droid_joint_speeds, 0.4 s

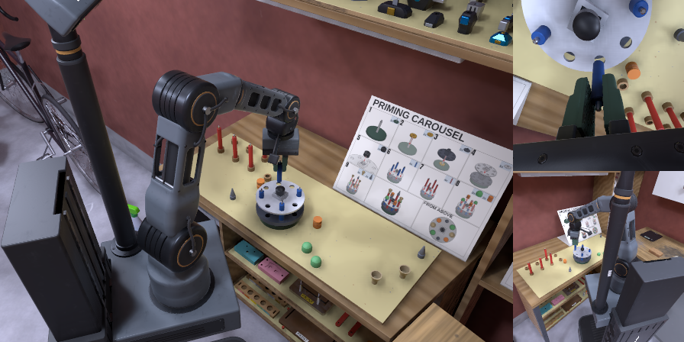R joints -36 10 113 0 57 -38, 377 229 155, -1 0 -100, -96 29 1, 12. Torso joints 531. Base. Camera 79 -675 922, 19 74 -64, 97 -26 -2

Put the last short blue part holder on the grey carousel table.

[-0.02, 0.01, 0.04, -0.03, -0.05, 0.03, 1.00, 0.000, 0.000, 0.000, 0.000]
